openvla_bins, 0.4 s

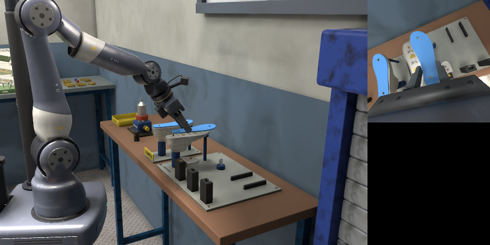R 4 14 1201, 52 73 44, 38 27 -89, 37. Base. Camera 1389, 0 -96 -29

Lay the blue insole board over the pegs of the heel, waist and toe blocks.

126 127 133 128 128 128 72 128 128 128
